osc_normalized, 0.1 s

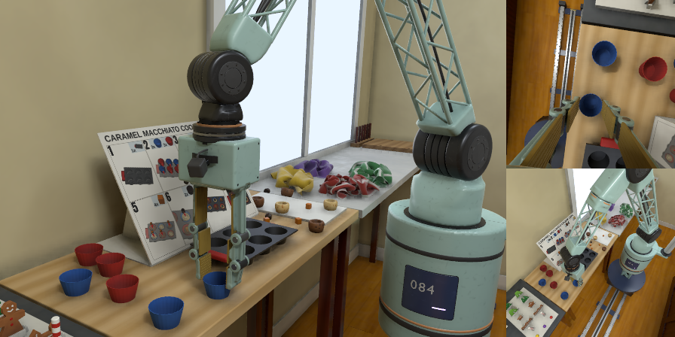R 622 -293 50, 0 0 -100, 0 -100 0, 53. Base. Camera 1216 133 397, -84 -50 -21, -52 85 2

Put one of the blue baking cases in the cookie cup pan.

[-0.001, 0.001, 0.007, 0.000, 0.000, 0.000, 0.43, 0.000, 0.000, 0.000]
